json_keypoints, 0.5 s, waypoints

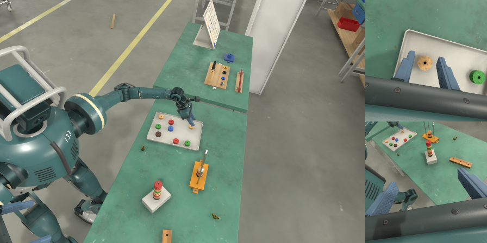R 303 -199 354, 29 81 -50, 95 -31 4, 110. L 370 661 55, 50 21 -84, 38 -92 0, 41. Base. Camera 683 -264 1045, -26 64 -72, 86 50 14
{"right": {"points": [268.7, -296.8, 414.4, 241.7, -178.6, 351.8, 365.0, -219.4, 356.4]}, "left": {"points": [309.8, 635.6, 155.9, 382.0, 633.0, 55.4, 358.7, 689.0, 55.5]}, "base": [0.0, 0.0, 0.000]}

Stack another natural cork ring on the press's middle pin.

{"left": {"points": [309.0, 632.1, 122.7, 381.1, 629.5, 22.1, 357.8, 685.5, 22.3]}}
